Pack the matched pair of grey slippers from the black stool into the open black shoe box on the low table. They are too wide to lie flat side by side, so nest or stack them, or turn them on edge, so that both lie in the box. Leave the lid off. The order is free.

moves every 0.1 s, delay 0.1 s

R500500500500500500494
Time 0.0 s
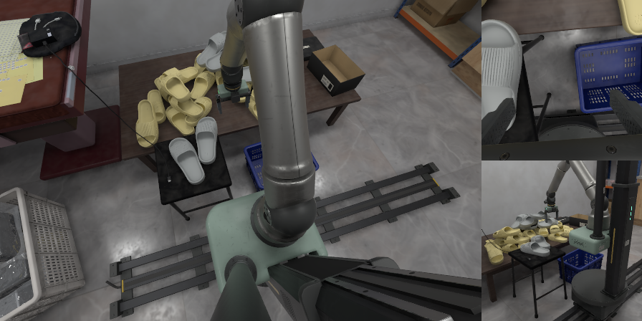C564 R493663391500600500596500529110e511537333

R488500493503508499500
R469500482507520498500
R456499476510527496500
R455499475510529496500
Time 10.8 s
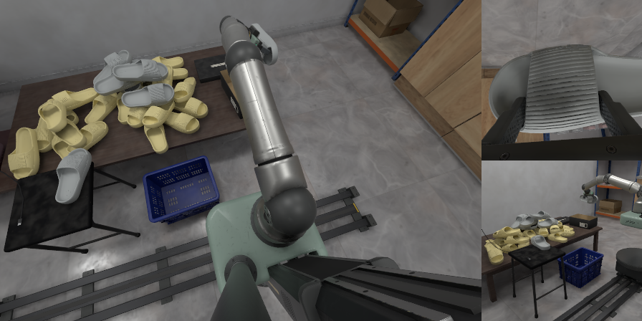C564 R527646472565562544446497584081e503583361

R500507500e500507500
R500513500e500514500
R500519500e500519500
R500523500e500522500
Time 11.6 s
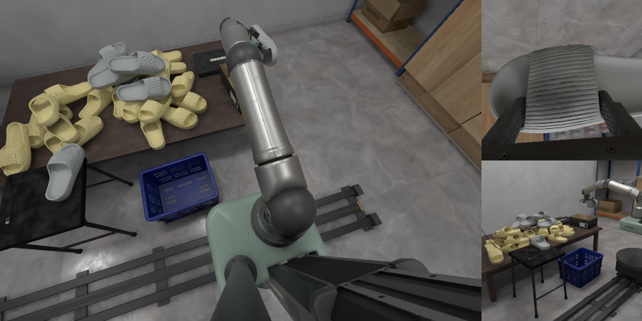C564 R527648472565562544446497584081e503585361

R500519500e500520500
R500521500e500521500
R500520500e500520500
R500520500e500520500
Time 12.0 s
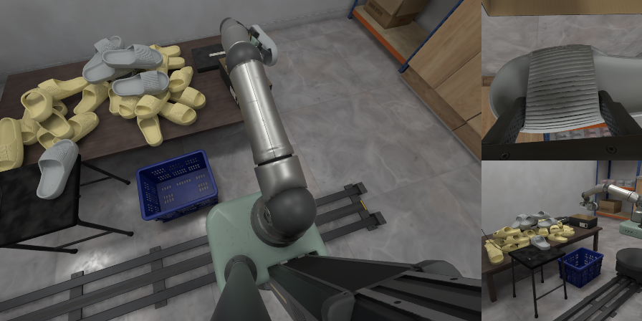C564 R527648472565562544446497584081e503585361

R500520500e500520500
R500520500e499520500
R500517500e499519500
R500513500e500516499
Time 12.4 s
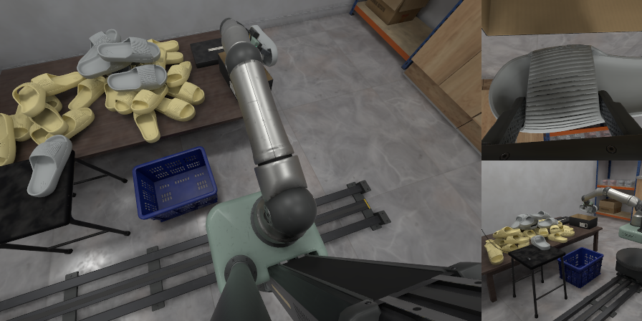C564 R527648472565562544446497584081e503584361

R500507500e501510500
Re500503500
R500499500
hold
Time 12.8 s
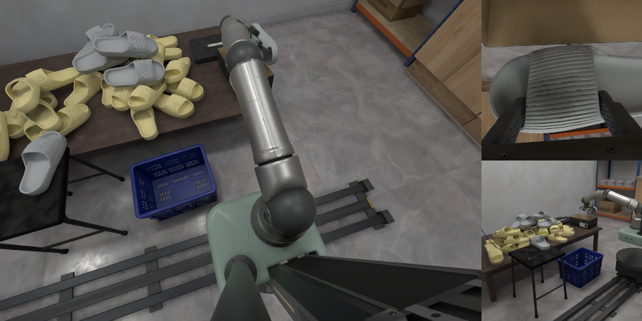C564 R527646472565562544446497584081e503583361

hold
R497501499
R485502493497499498500
R474506488495499497500
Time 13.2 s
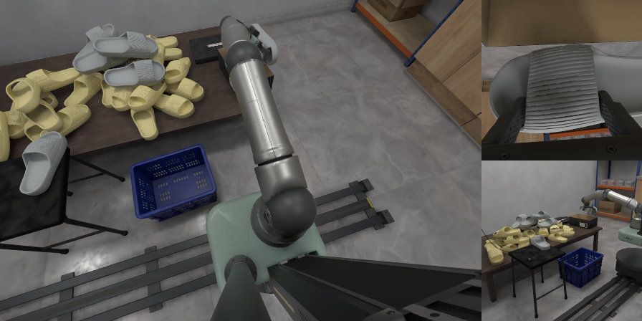C564 R527647471565562544446497584081e502583360

R479517491496499498500
R492530496498500499500
R499536500
R502537502
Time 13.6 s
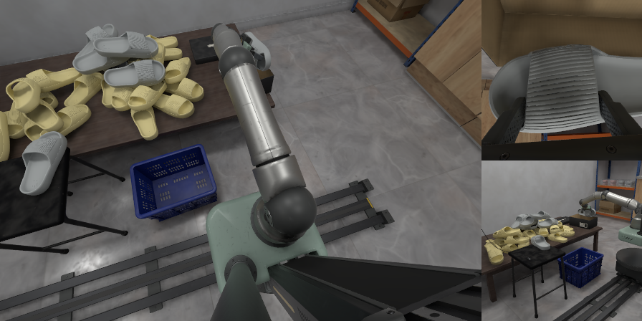C564 R519656468567562541445504584081e498591361

R504536502
R503534501
R501527501
R501520501
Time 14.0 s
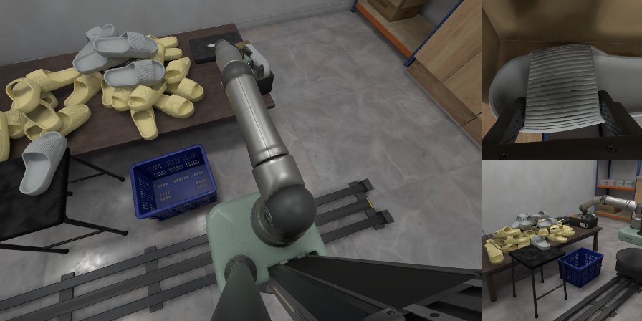C564 R520670468567562541445504584081e498599362

R501516500
R501513500
R501507500
hold
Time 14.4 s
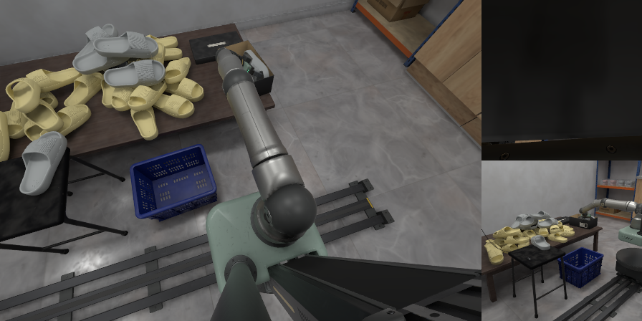C564 R521678469567562541445504584081e499606363

R500500500
hold
R500500500500500500518
hold
hold
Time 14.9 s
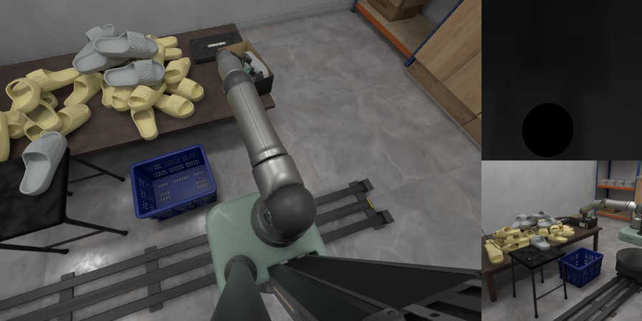C564 R521678469567562541445504584099e499606363

hold
hold
hold
R499499500
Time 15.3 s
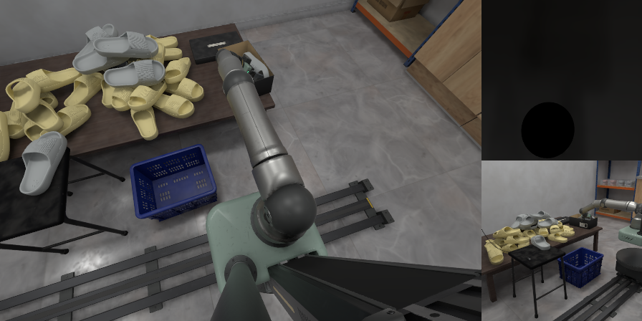C564 R521678469567562541445504584099e499606363

R493493496
R485485492
R480479489
R480476486
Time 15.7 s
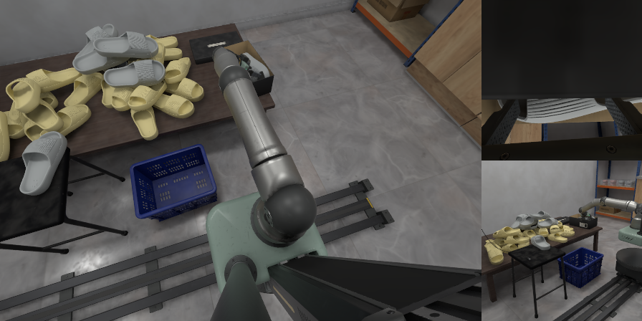C564 R516674466567562541445503584099e497602362

R482466482
R486455477
R494447475
R501445474
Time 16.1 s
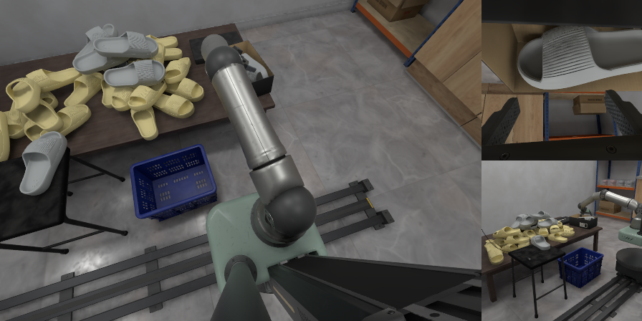C564 R509654456566562542445503583099e490577353

R500446471498501500500
R492452467498503501500
R476468462497506503500
R462483459496509504500
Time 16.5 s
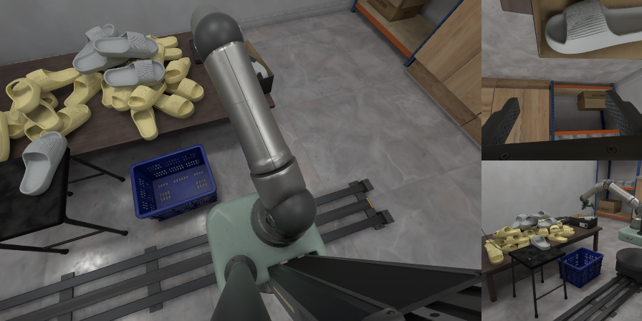C564 R505634442566565537448504586099e489557342

R454495459495510504500
R451500459495511505500
R450502460495511505500
R450501460495510505500
